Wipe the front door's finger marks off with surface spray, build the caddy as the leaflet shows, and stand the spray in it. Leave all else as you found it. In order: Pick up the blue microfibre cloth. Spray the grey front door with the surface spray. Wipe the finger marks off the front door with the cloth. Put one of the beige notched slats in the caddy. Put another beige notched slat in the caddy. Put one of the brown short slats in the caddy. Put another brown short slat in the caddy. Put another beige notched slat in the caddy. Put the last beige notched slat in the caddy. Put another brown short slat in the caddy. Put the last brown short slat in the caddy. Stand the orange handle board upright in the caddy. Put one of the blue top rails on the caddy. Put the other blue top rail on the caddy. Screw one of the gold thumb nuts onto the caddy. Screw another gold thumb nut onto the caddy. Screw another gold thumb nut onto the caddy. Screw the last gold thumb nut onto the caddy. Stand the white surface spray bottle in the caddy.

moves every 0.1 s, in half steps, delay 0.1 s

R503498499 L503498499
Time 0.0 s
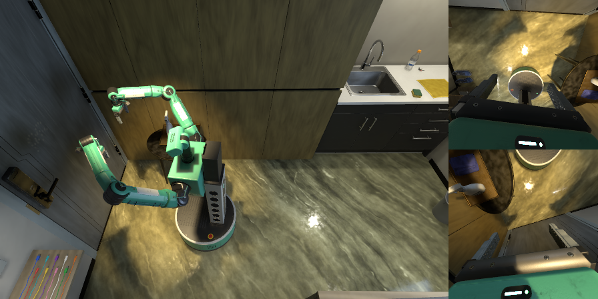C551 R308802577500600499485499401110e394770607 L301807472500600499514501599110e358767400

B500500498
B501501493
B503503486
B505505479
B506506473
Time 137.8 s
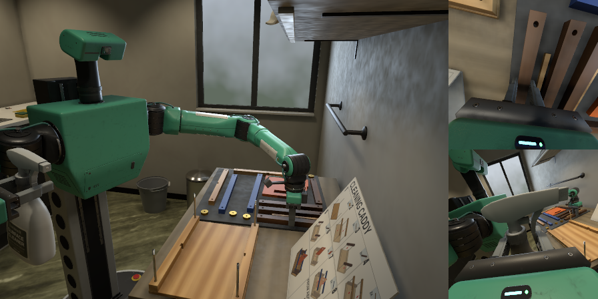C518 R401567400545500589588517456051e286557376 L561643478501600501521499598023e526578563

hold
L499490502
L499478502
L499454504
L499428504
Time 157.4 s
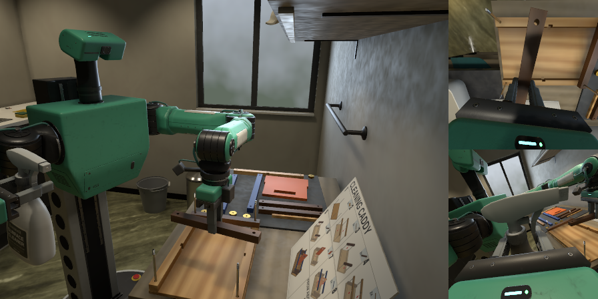C518 R401567400545500589588517456051e286557376 L492606407500600501535499594023e511561495

L458500453498484499500
L469504465500486500500
L481518481500492500500
L490530493
L497524501
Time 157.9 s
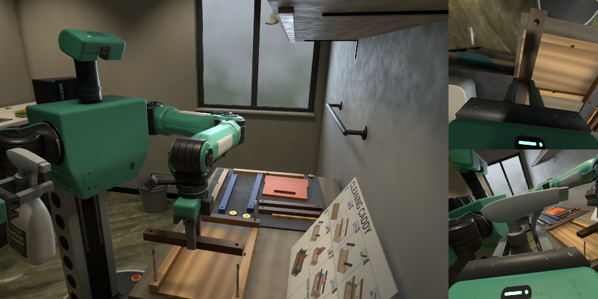C518 R401567400545500589588517456051e287557376 L484609396501600501524499597023e505562486

L501508503
hold
hold
hold
L499498504
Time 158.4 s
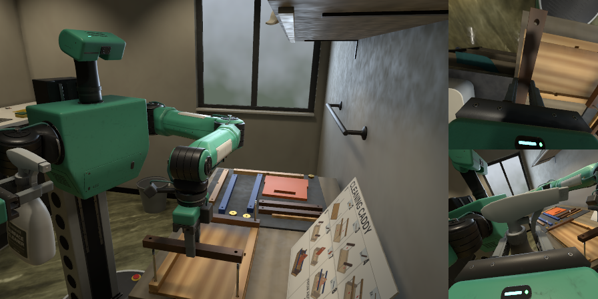C518 R401567400545500589588517456051e286557376 L484611396501600501524499597023e505563486

hold
L503502503
L508504501
L506506500
L501506503
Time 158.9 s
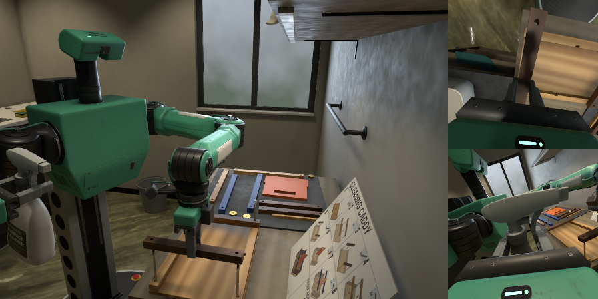C518 R401567400545500589588517456051e287557376 L485612396501600501524499597023e505563486

L499508504
L499508504
L501504504
L500500506
L497498503
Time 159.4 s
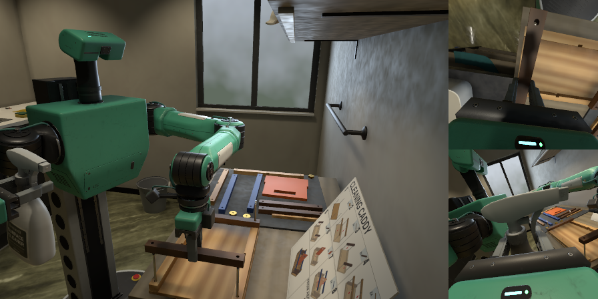C518 R401567400545500589588517456051e287557376 L485614396501600501524499597023e505564487

L496498499
L500498500
L503498503
L501500504
L496500505
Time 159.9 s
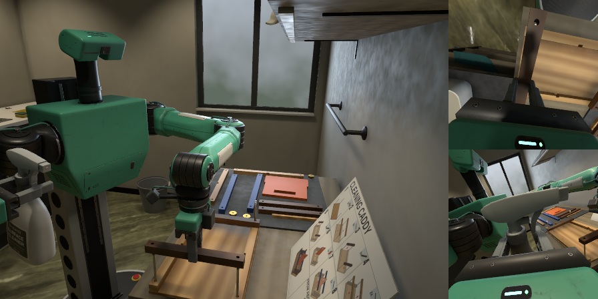C518 R401567400545500589588517456051e287557376 L485614396501600501524499597023e505565486

L497498501
L501498498
L500500500
L499502504
L499502504
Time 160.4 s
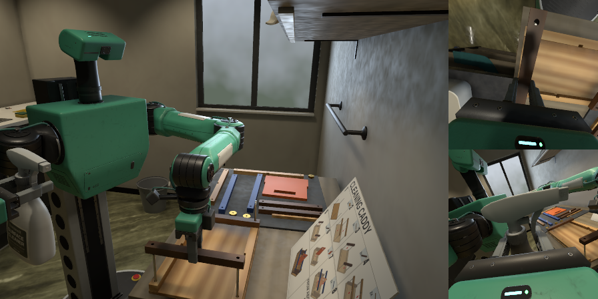C518 R401567400545500589588517456051e287557376 L485615396501600501524499597023e505565486

hold
hold
hold
hold
hold
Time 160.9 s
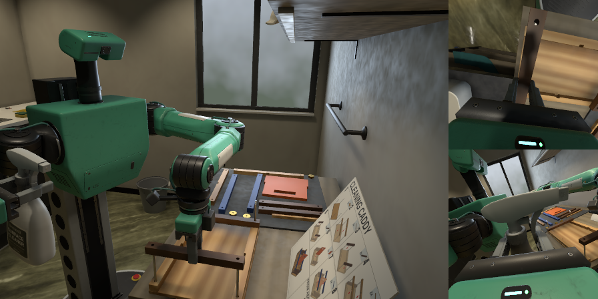C518 R401567400545500589588517456051e287557376 L485615396501600501524499597023e505565486

L501496504
hold
hold
L499498504
hold
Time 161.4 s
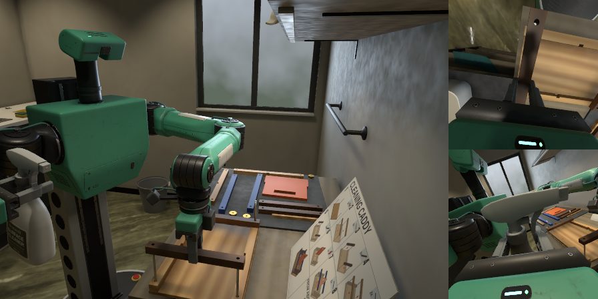C518 R401567400545500589588517456051e286557376 L485615396501600501524499597023e505565487

L499502504
L499508502
L501508504497500501500
L500506506
hold
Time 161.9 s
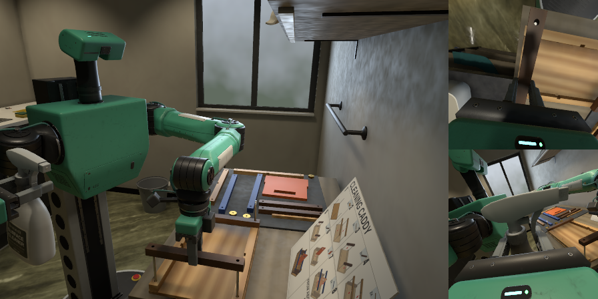C518 R401567400545500589588517456051e286557376 L485617396500600500524500597023e506566487

L495500503
L496500499
L501500498
L504500499
L505500506500500500500
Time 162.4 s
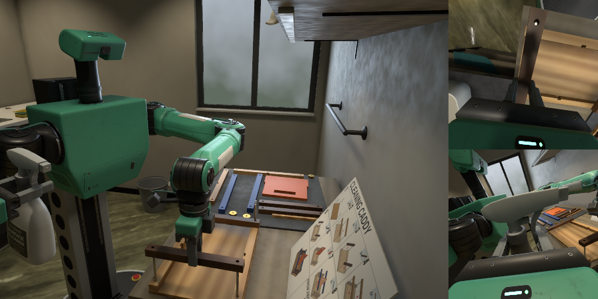C518 R401567400545500589588517456051e287557376 L485617396501600500524500597023e505566487

L499500508
L496500507
L493498502
L499498497
L501500498
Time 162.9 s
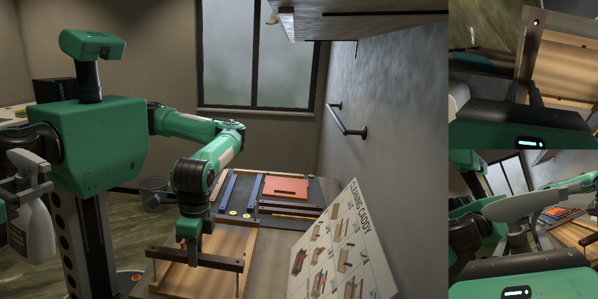C518 R401567400545500589588517456051e287557376 L485618396501600500524500597023e505566487

L499502502
L499502504
hold
L501498504
hold
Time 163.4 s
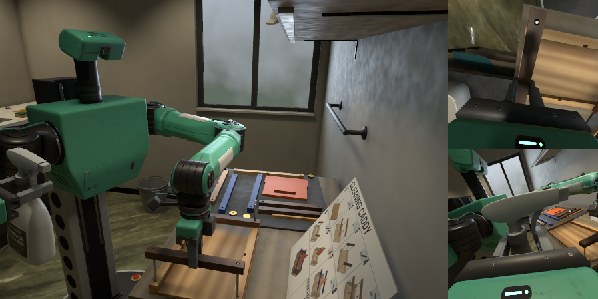C518 R401567400545500589588517456051e287557376 L485619396501600500524500597023e505567487

L499498504
L499510504
L499530504
L499544502
L499548502
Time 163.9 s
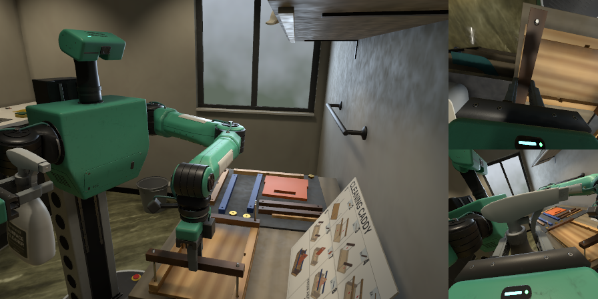C518 R401567400545500589588517456051e286557376 L485623396501600500524500597023e505570487

L499550502
L499550504
L499540504
L499528504
L501514503
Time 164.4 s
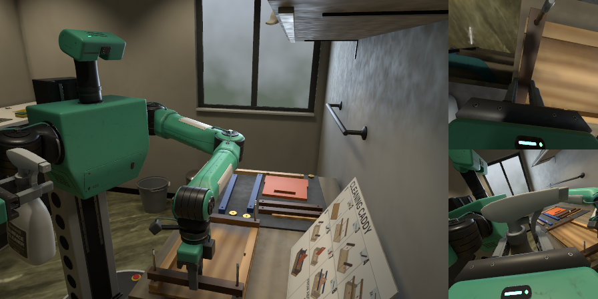C518 R401567400545500589588517456051e287557376 L485636396501600500524500597023e504576487

hold
hold
hold
L499498502500500500510
hold
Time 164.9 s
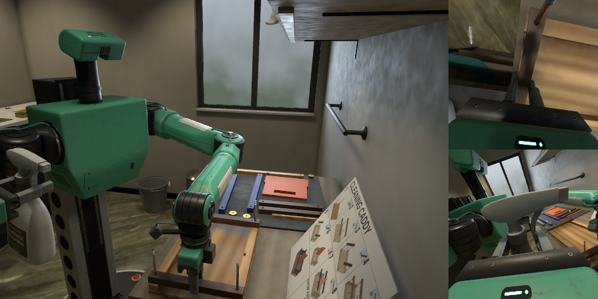C518 R401567400545500589588517456051e287557376 L485637396501600500524500597023e504577487

hold
hold
L499498504
hold
hold
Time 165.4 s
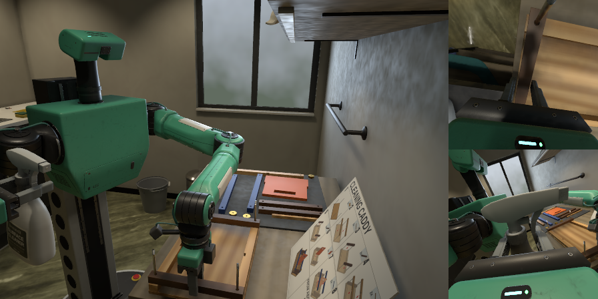C518 R401567400545500589588517456051e287557376 L485637396501600500524499597033e504577487

L499450502
L499402502
L499380504
L499388510500502500500
L502420539500510500500
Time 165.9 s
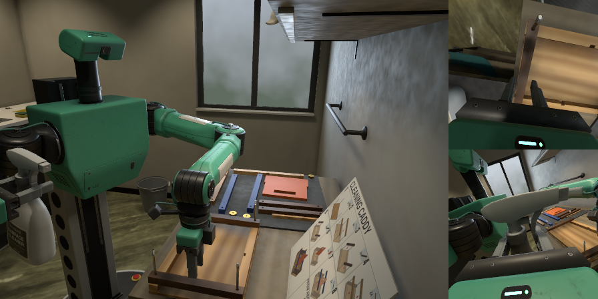C518 R401567400545500589588517456051e286557376 L485618396501600500524500597033e505565487

L506454573500518500500
L510484600499524502500
L510496612499528502503
L508504620500530500500
L508504620500530500500
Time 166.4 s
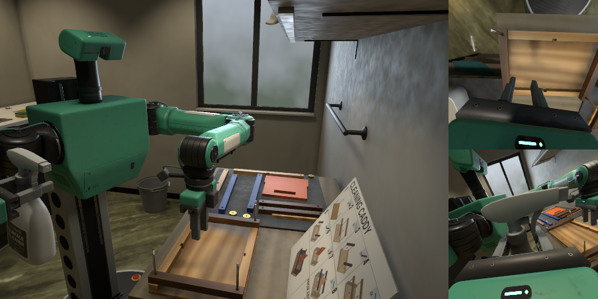C518 R401567400545500589588517456051e287557376 L487610418500600499543500590036e518563509

L508504620502532501500
L509504618502532501500
L509506618502530501500
L510504621502530501500
L511504619502530501500
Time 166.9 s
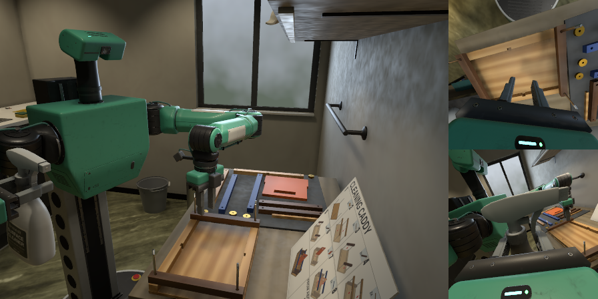C518 R401567400545500589588517456051e286557376 L489611449500600500566500575036e526565537

L511504619500530500500
L508506620499530502500
L508504620502530501503
L511504619502530501500
L511504617500532500500
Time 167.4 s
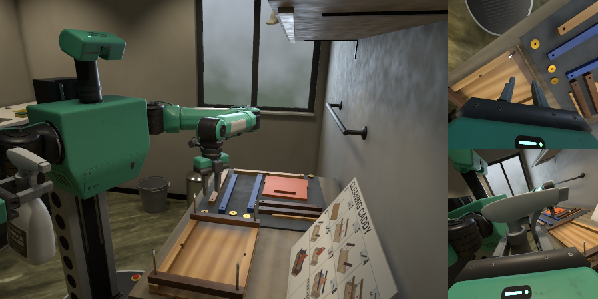C518 R401567400545500589588517456051e287557376 L492612480500600500584500554039e525567569

L509504618500532500500
L509504616502530501500
L514504616502528501500
L517504617500530500500e424488633
L520504615500530500500
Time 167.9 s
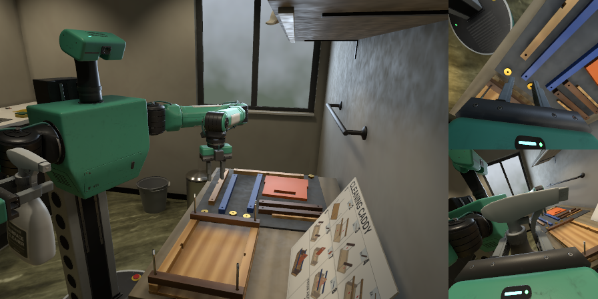C518 R401567400545500589588517456051e287557376 L495613510500600500596500529039e511567605

L520502615500530500500
L518504615501530498500
L514502614501530498500
L507502616501530498500
L500502613502530501500
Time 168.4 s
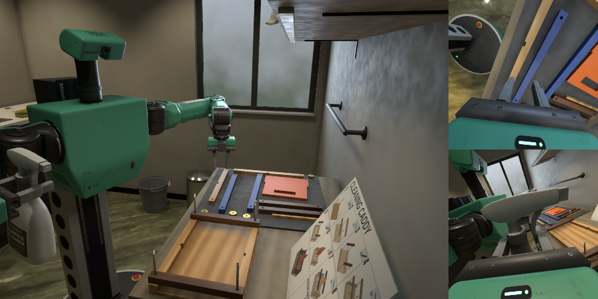C518 R401567400545500589588517456051e287557376 L500614541500600499600500502039e480563635

L496502597502526501500
L499504577500520500500e408494540
L499510556501514498500
L499520544501512498500
L498534525
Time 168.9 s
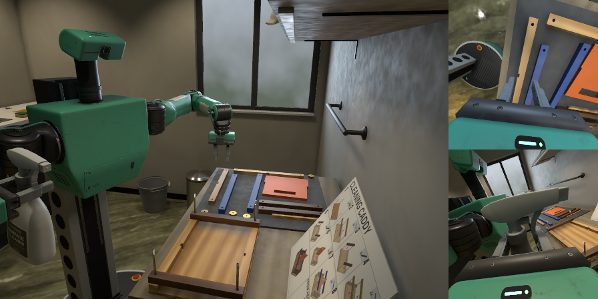C518 R401567400545500589588517456051e287557376 L499616562500600500598500482039e456560645

L499542510
L499532502
hold
L499500502500500500500
hold
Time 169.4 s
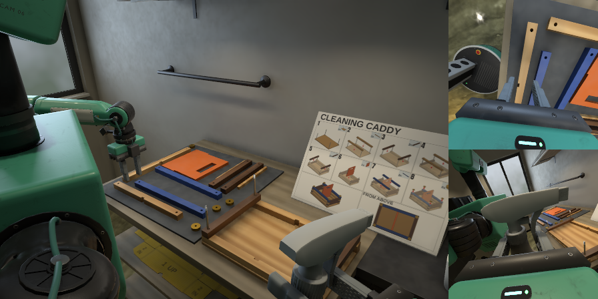C524 R513567317442500581580517557051e482557205 L414623481500600500563500578039e322559480

hold
hold
hold
L500500498
hold
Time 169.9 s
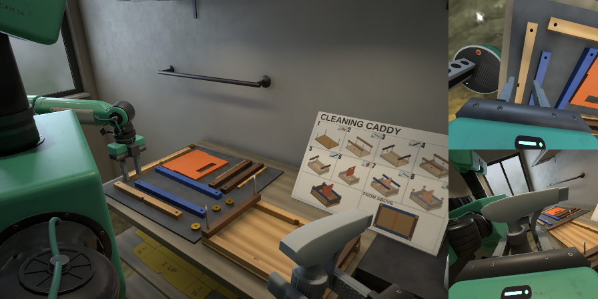C524 R513567317442500581580517557051e482557205 L414623481500600500563500577039e322559480

L500500498
hold
hold
hold
L496526501
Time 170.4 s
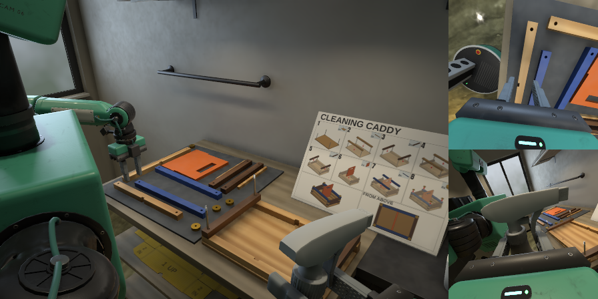C524 R513567317442500581580517557051e482557205 L415623481500600500563500577039e322559481

L496554503
L496566503
L498564502500498502500e517504517
L498552500e511506514
L498538500502500500500
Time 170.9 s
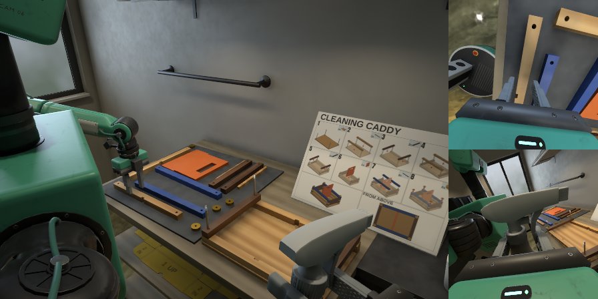C524 R513567317442500581580517557051e482557205 L414639481499600500563501578039e326559484

L498522498
L498514498
L498506500
hold
hold
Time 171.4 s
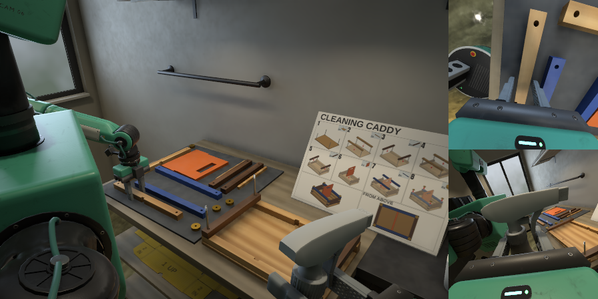C524 R513567317442500581580517557051e482556205 L414643481499600501563500578039e327559485

L500500498500500500461
hold
hold
L498498500
L498496500
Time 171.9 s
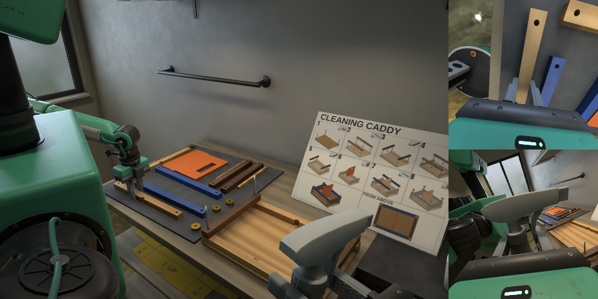C524 R513567317442500581580517557051e482557205 L414643481499600501563500578023e327559485

L498486500
L498470498
L498442498
L498418500
L498406500e485508484
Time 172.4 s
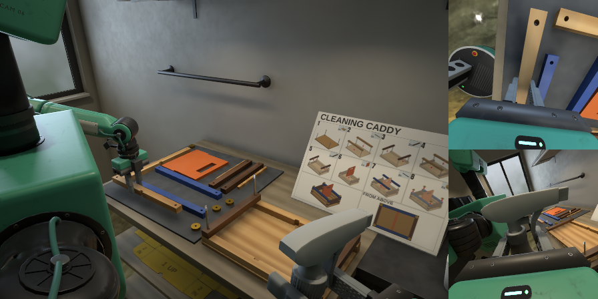C524 R513567317442500581580517557051e482556205 L414632481499600501563500578023e324558482

L498402498e488512488
L498404498e495510495
L498410500e502510502
L498444500
L498480500
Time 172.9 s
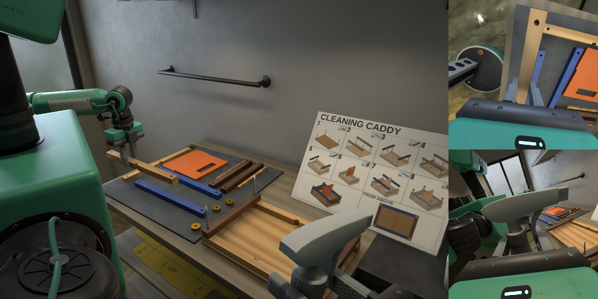C524 R513567317442500581580517557051e482556205 L414609481499600501563500578023e322561481

hold
hold
hold
hold
L540496485
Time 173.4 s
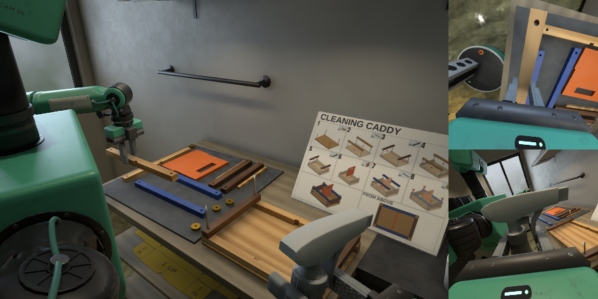C524 R513567317442500581580517557051e482556205 L414609481499600501563500578023e322561481

L582496471498502498500
L603496465
L603496465498502498500
L599494464
L597494464
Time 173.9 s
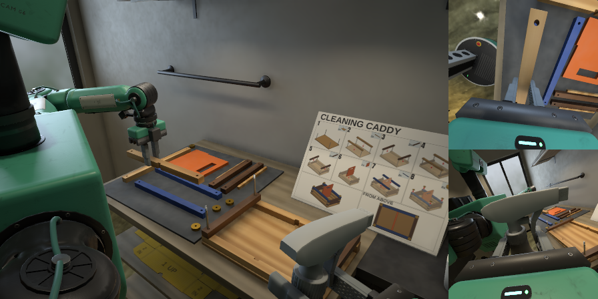C524 R513567318442500581580517557051e482556205 L439608473499600500564501577023e352564501

L599496466500502498500
L598496466e632508535
L598496466e627500526
L599494466500502498500e627500516
L599494466
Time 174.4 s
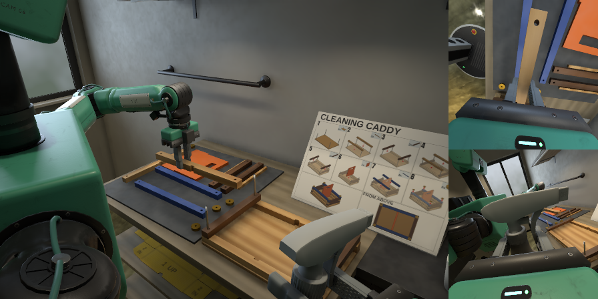C524 R513567317442500581580517557051e481556205 L467607464499600500565501576023e387566510

L598494466
L598496466500502498500
L599496466
L599494466
L598494466
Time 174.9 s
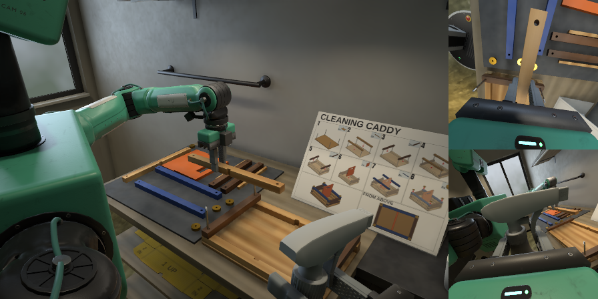C524 R513567317442500581580517557051e481556205 L494607455499600499565501576023e419567507

L598494468500502498500
L598494468
L598494468
L596494468502502498500
L584496473
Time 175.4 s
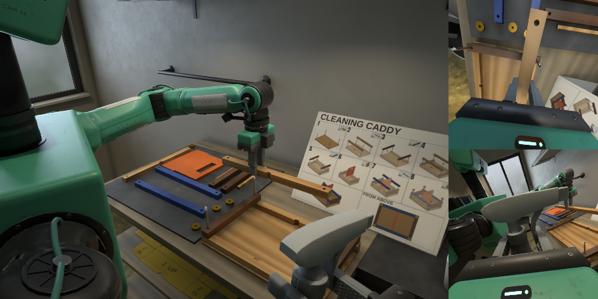C524 R513567317442500581580517557051e481556205 L521606446499600500566501575023e444566497

L571496479
L554500484
L539504489502500498500
L521518494
L508528499
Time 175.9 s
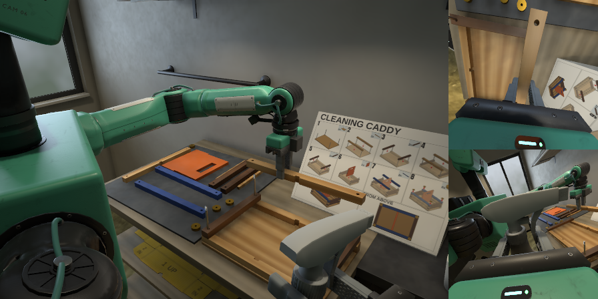C524 R513567317442500581580517557051e481556205 L535608442500600501567499574023e456566489

L500522502
L498508502
hold
hold
hold
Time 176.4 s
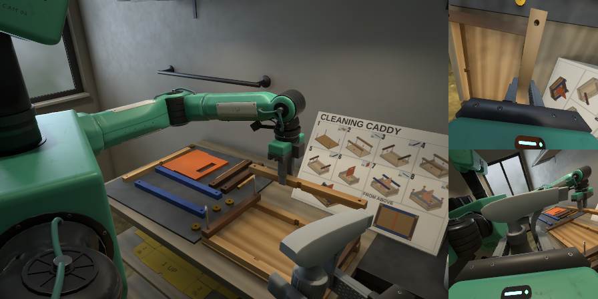C524 R513567317442500581580517557051e481556205 L535611442500600501567499574023e456568489

hold
hold
L496496503
hold
hold
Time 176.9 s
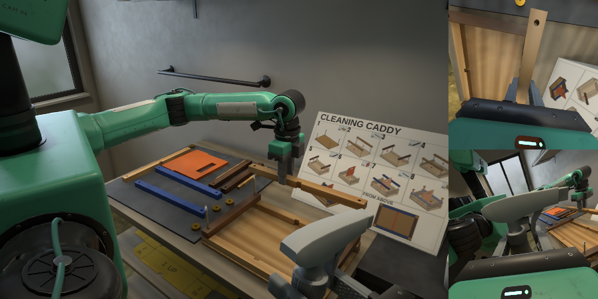C524 R513567317442500581580517557051e481556205 L535611442500600501567499574023e456567489

L496498501
hold
hold
L496504499
L497510496498500500500
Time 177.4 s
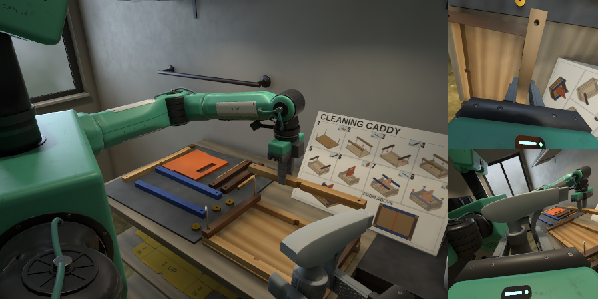C524 R513567317442500581580517557051e481556205 L535611442500600501567499574023e456568489

L498512498
L496508501
L494504499500500500500
L495502497
L500500498
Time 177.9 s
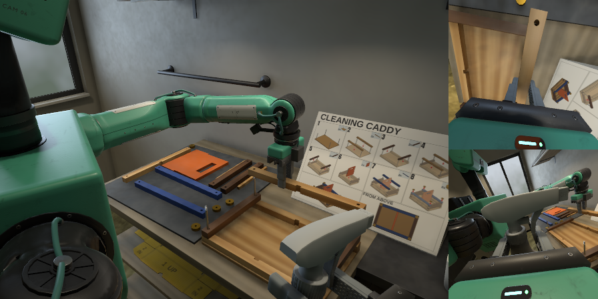C524 R513567317442500581580517557051e481556205 L535613442499600501567500574023e456569489

L502500502
L499500504
L492500503
L496500499
L499500496
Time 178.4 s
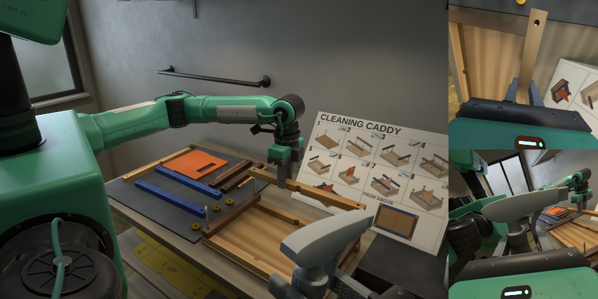C524 R513567317442500581580517557051e481556205 L535614442500600500567500574023e455569489

L500500500
L499500504
L496502503
L496502501
L496502499
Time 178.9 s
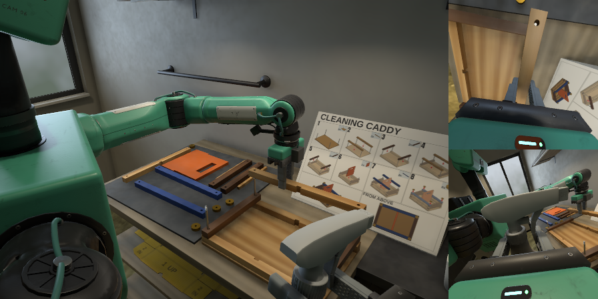C524 R513567317442500581580517557051e481556205 L535614442500600500567500575023e455570489

hold
hold
L494498499
L491496497
L498496498
